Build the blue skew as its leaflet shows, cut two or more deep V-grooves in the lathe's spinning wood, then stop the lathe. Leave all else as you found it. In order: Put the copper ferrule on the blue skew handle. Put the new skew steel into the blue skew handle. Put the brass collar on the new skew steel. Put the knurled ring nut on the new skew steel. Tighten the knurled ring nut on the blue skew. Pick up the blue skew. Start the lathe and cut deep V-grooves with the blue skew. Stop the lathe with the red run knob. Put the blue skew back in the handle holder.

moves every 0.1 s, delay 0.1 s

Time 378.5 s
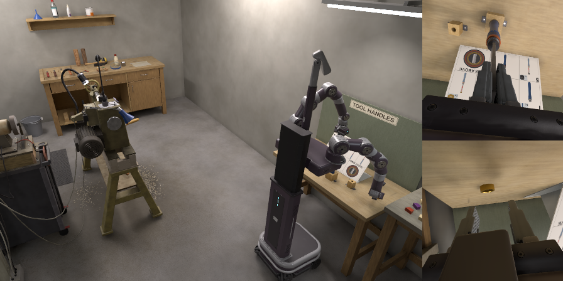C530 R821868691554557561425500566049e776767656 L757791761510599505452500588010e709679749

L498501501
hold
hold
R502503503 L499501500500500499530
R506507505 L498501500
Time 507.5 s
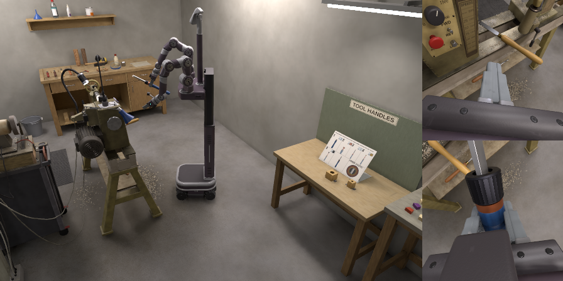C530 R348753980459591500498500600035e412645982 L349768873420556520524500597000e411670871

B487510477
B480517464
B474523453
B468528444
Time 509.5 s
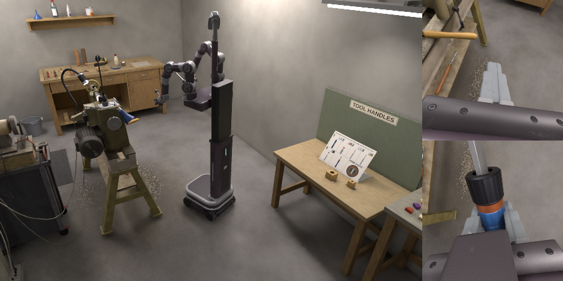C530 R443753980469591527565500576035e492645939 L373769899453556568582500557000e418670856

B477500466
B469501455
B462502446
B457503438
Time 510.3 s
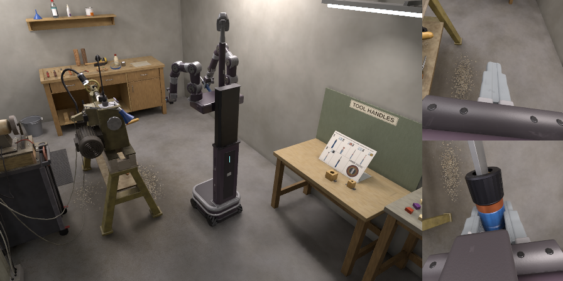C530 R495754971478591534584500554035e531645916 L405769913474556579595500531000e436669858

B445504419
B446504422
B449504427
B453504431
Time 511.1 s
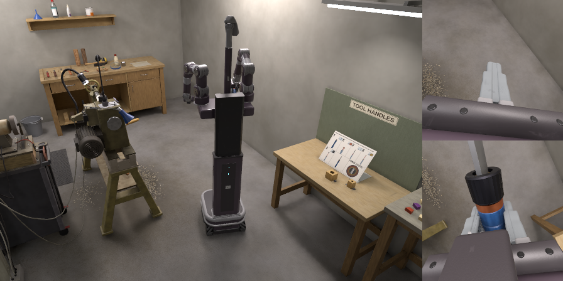C530 R561753930494591541599500515035e571645866 L455769914509556582599500489000e460670852

B486501480
B493500490
B496497492
B493492485
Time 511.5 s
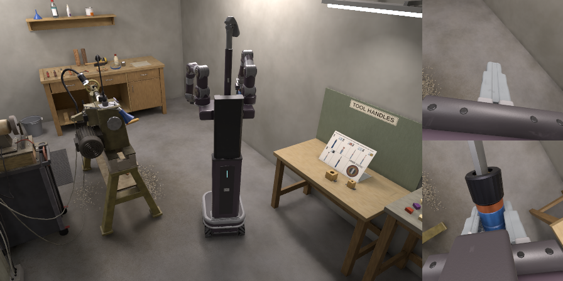C530 R570753920497591541600500508035e575645856 L463768912515556582598500482000e464670850

B486485473
B478479460
B471473449
B466469440
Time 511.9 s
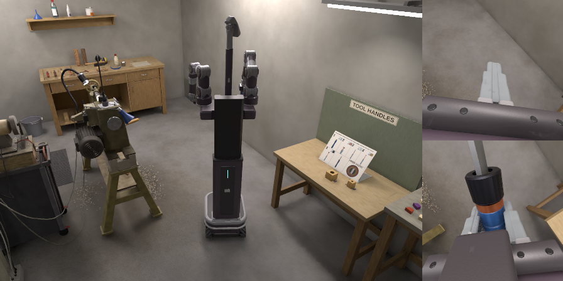C530 R583754915500591540600499501035e585645848 L476769914521556580597500475000e473669849

B462466432
B460464427
B458462423
B456461421
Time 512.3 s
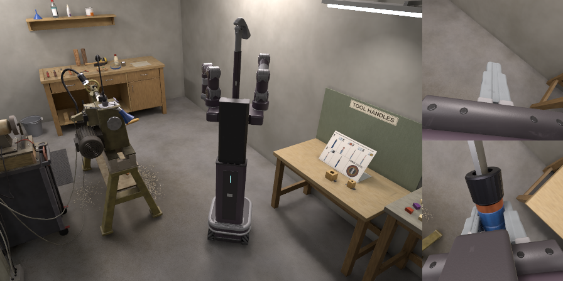C530 R619754886507591540598500481035e607645822 L514768906536556575590500457000e498669845

B457462423
B458463425
B461466430
B465469436
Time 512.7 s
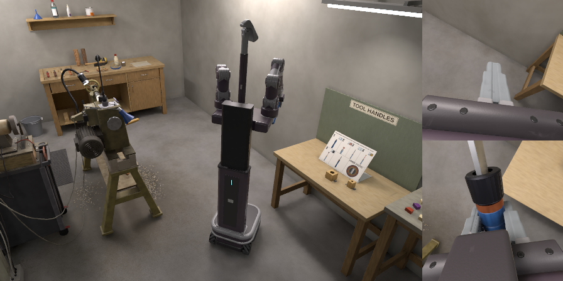C530 R653754846516591537591500459035e626645786 L555769890552556564578500437000e525669834

B470472445
B476477454
B482483466
B488489478
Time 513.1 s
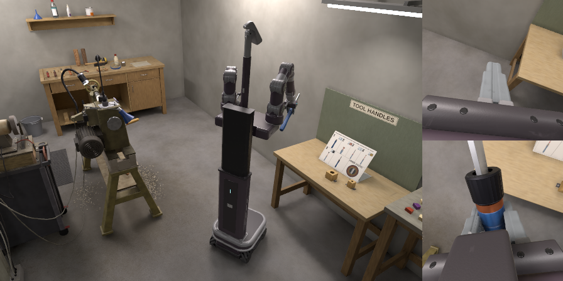C530 R670754812523591534583500445035e634645759 L582768872562556555566501425000e543670823

B495494490
B501493492
B506485485
B510473472
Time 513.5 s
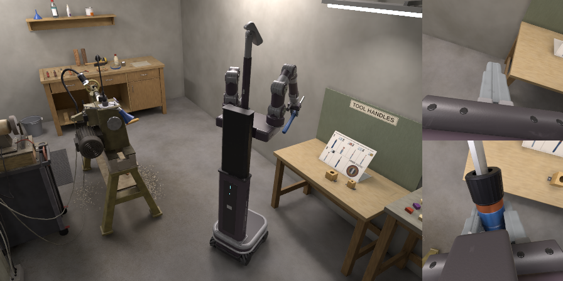C530 R674753803524591533581500441035e636645751 L588768867565556552562500422000e548670819

B513461461
B515452451
B516445444
B518439438
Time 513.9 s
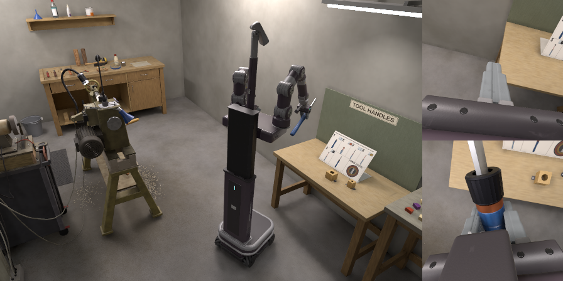C530 R695754787528591530574499432035e652645739 L617769860570556544554500416000e572669815

B519437436
B518438436
B517441439
B516446445
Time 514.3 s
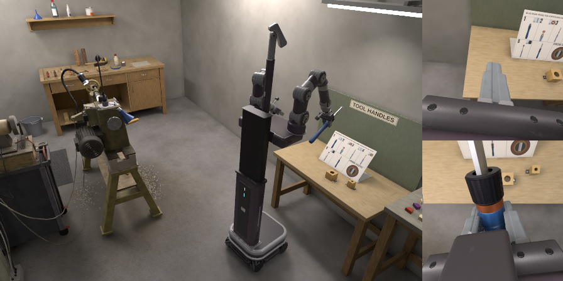C530 R728754752533591524560500420035e676645713 L665769838577556531537500407000e611669804

B515453453
B512463462
B508474473
B504486485
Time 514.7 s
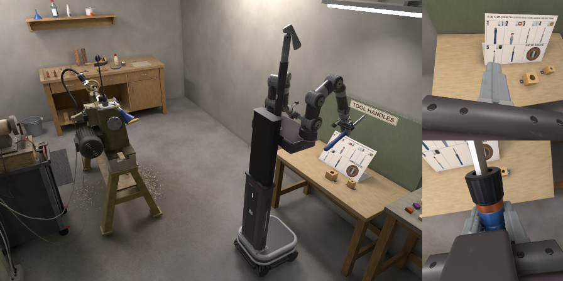C530 R749754720536591520548501412035e690645690 L698768814580556520523501403000e640669790

L495499504499501499500
hold
hold
hold
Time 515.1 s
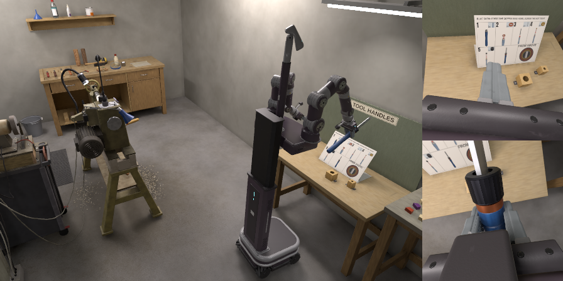C530 R750753715537591519545500411035e692645686 L702768811581556516520500402000e644670787

hold
hold
hold
L498499499
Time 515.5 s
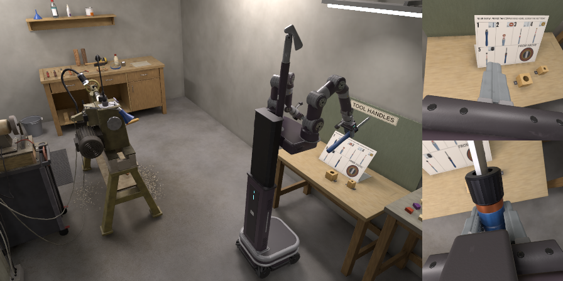C530 R751754716536591518545500411035e693645686 L703769811581556516520500402000e644670787

hold
hold
hold
R499503499e500504500 L500504499e500505500
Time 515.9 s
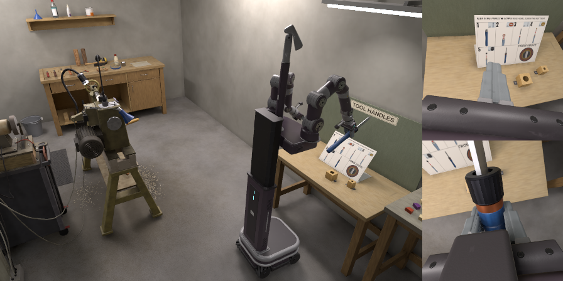C530 R750754716537591518545500411035e692645686 L702769811581556516520500402000e644670787

R499510499e499512500 L499511499e500512500
R499518499e499519500 L499519499e500519500
R499523499e501523500 L499524499e501525501
R498525499e502524501 L498526499e501527502
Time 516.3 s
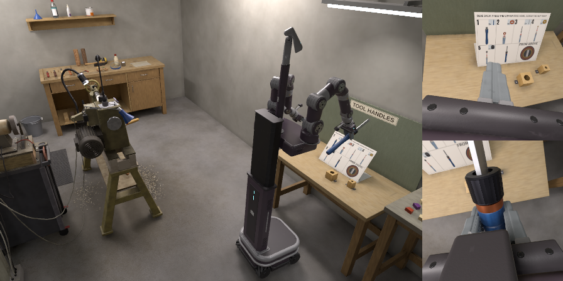C530 R751759716536591518545500411035e693650686 L703774811581556516520500402000e645675787

R498522499e500523500 L498524499e500524501
R499520499e499522499 L499522500e500523500
R499520499e499522499 L499521499e500522500
R499517499e497520499 L499518499e499519499
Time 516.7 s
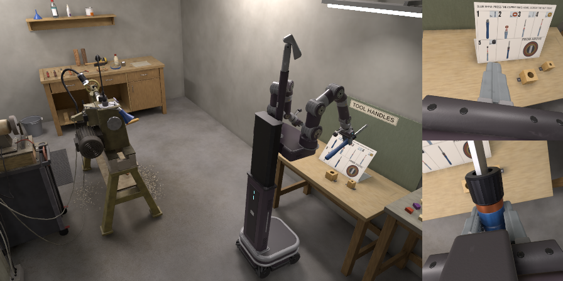C530 R751770716536591518545500411035e694660687 L703785811581556516520500402000e645685788

R499509499e495515498 L499510499e498512497
hold
hold
hold
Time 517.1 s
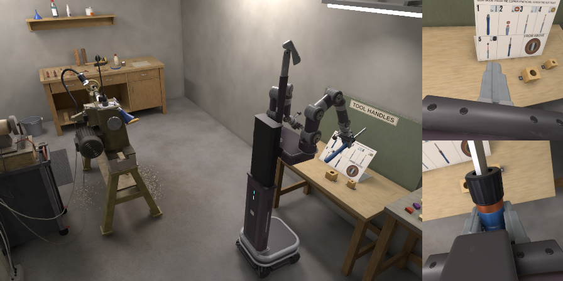C530 R751775715536591518545500411035e692667686 L703790811581556516520500402000e644691787

hold
R499499500
R499498501501500499500
R499498505502499496500
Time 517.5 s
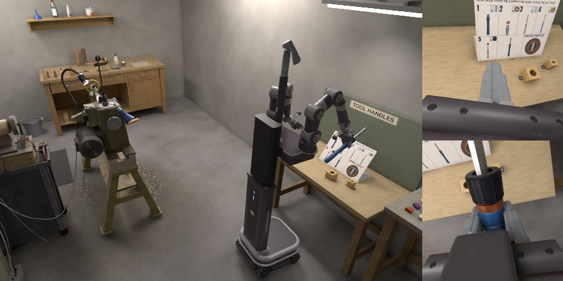C530 R751775716536591518545500411035e693667686 L703790811581556516520500402000e644691787

R501498511504497493500
R504498517506496489500
R505499523507495487500
R505500526509495485500
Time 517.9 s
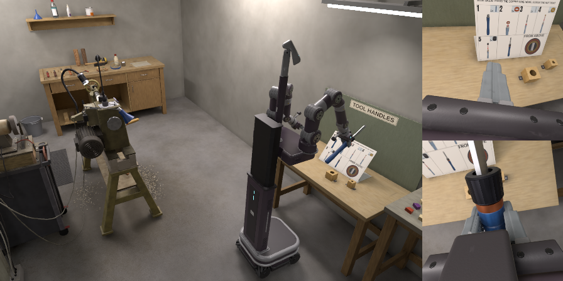C530 R752775720544586525548500412035e692668687 L703790811581556516520500402000e644691787

R505502527510494485500e507514513
R505504527510494484500e512518515
R505508527510495485500
R505511527511495485500
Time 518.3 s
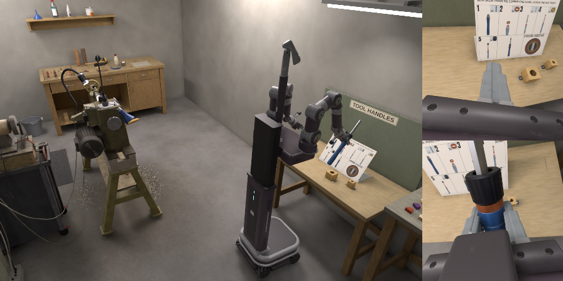C530 R755777731559570539555500417035e695674692 L703790811581556516520500402000e644691787

R505515527511495485500
R504519527511495485500
R503522526512496486500
R503526525512496486500
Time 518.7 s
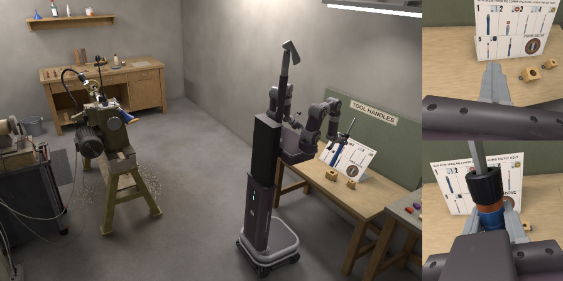C530 R758784744570548553561500421035e702690701 L703790811581556516520500402000e644691787

R503529525512495486500
R503533525512495486500
R502533523511496487500
R501531519509497489500
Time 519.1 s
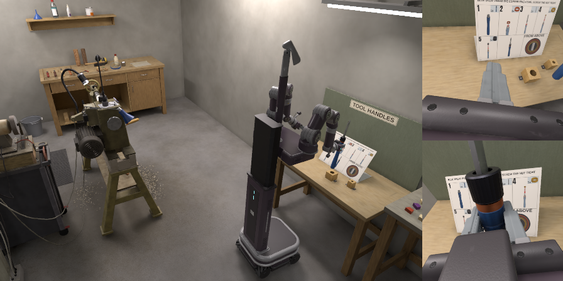C530 R761796755573522564566500425035e708716709 L703790811581556516520500402000e644691787

R499525512507498492500
R498517505504499496500
R498508501
R499502500
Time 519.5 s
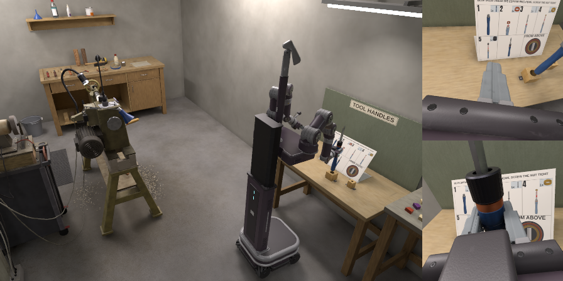C530 R761808761573506568568500427035e708737712 L703790811581556516520500402000e644691787

hold
R500499499500500499500
hold
hold
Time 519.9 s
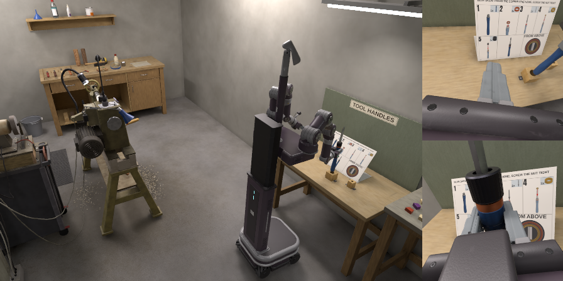C530 R761809762573506568568500427035e708738713 L703790811581556516520500402000e644691787

R500501499501500500500 L499499499
R500504498501500499500
R500508498501500499500
R501510499501500499500
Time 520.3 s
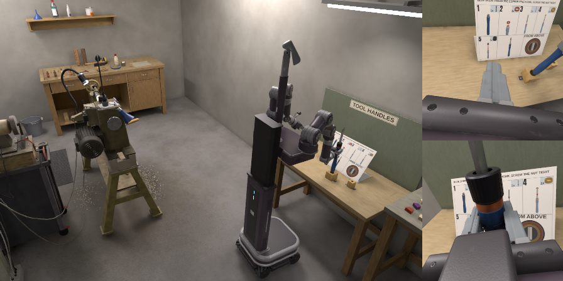C530 R761810761573505568568500427035e708740712 L702790811581556516520500402000e644691787

R500511499
R499512498
R499516499
R498521498
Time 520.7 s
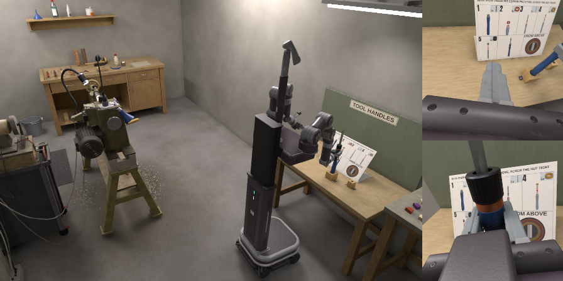C530 R762815762573504568568500427035e708746712 L703790811581556516520500402000e644691787

R499522499
R499520499
R499514498
R499507498
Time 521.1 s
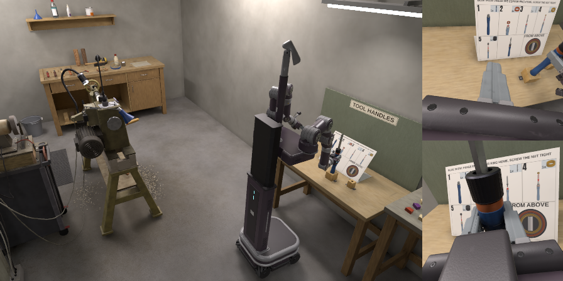C530 R762825762573504568568500427035e707756711 L703790811581556516520500402000e644691787

hold
hold
hold
hold
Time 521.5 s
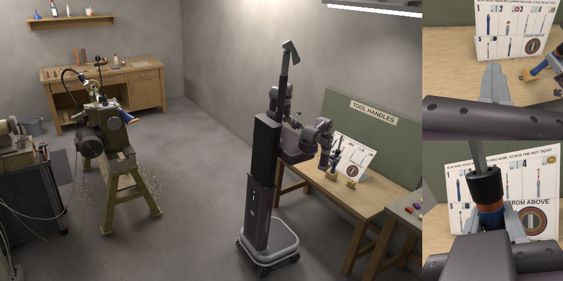C530 R762827761573504568568500427035e707758711 L702790811581556516520500402000e644691787

R499501499499500500535 L500499499500500500540
L499499499500500500540
L499499499500500500540
R500499499 L499499499500500500526
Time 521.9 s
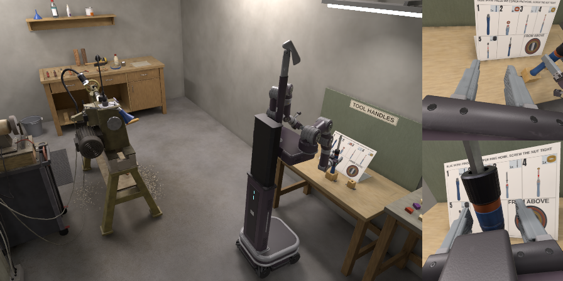C530 R762827761573504568568500427070e706758711 L702790811581556516520500402054e644691787

hold
hold
hold
hold
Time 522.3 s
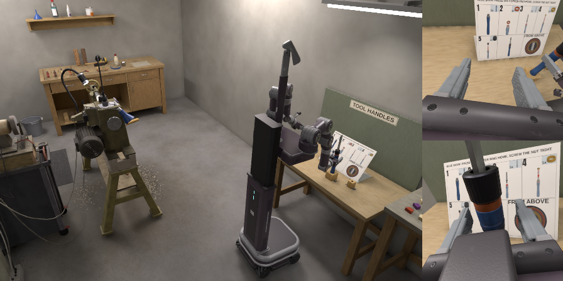C530 R762827761573505568568500427070e707758711 L702790811581556516520499402066e644691787

R497498497
R493496493
R487493488
R481490482500500500500
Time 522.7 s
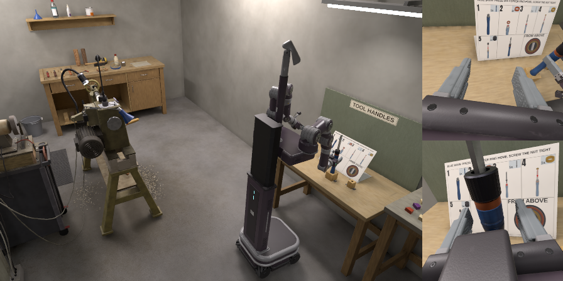C530 R760826760573505568568500427070e706757711 L702790811581556516520499402066e644691787

R477488479498500502500
R477486478495500505500
R480485481493500508500
R483485484491501510500
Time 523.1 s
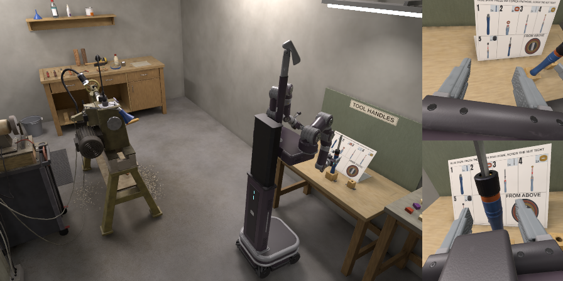C530 R751821751573513567568499427070e705748710 L702790811581556516520499402066e644691787

R487487488492501510500
R490490491494500507500
R495494494496500504500
R498498497
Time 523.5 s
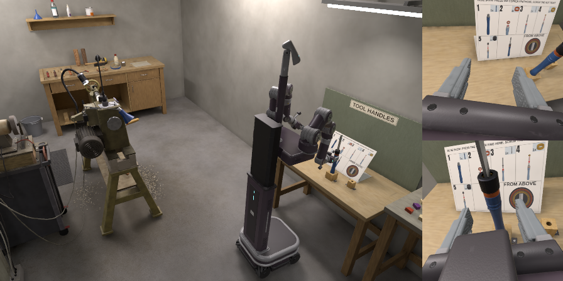C530 R745817746570529565568500426070e705732710 L702790811581556516520499402066e644691787

hold
hold
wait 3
L500499498
hold
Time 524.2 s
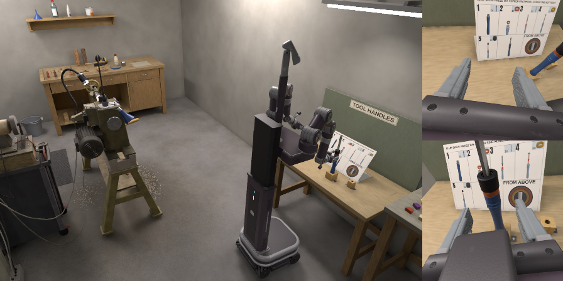C530 R745817746570530564568500426070e705731710 L702790811581556516520499402066e644691787

hold
hold
hold
hold
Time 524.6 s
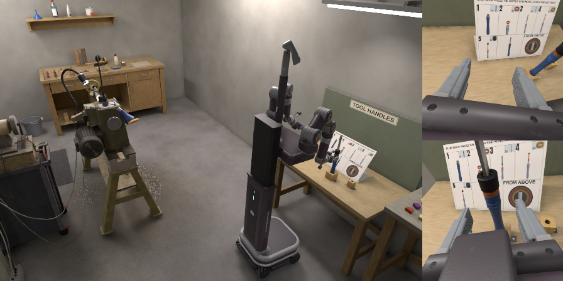C530 R745817746570530564568500426070e705731710 L703790811581556516520499402066e644691787

hold
hold
hold
hold
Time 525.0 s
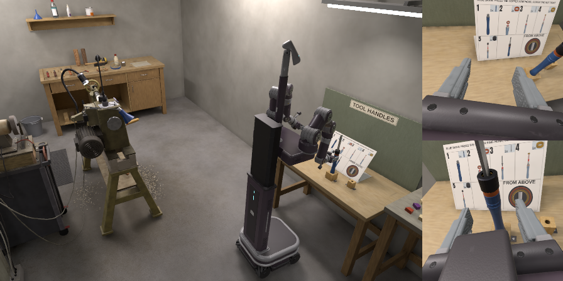C530 R745817746570530564568500426070e705731710 L703790811581556516520499402066e644691787

done
